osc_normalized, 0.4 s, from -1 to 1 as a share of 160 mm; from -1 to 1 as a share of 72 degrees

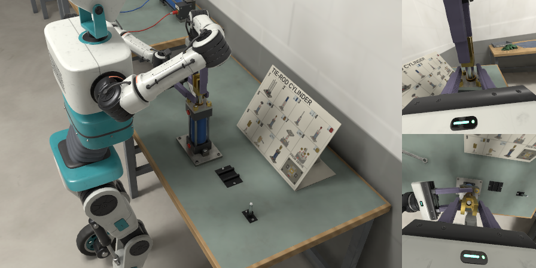R 401 -62 308, 0 0 -100, -2 -100 0, 58. L 404 -62 258, 17 -98 -9, -99 -17 0, 46. Base. Camera -240 -1309 1278, 35 67 -65, 89 -46 1

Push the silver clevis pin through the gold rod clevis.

[-0.001, -0.002, 0.031, 0.001, 0.003, 0.003, 0.10, -0.007, 0.028, 0.003, 0.000, 0.000, 0.000, 0.27, 0.000, 0.000, 0.000]
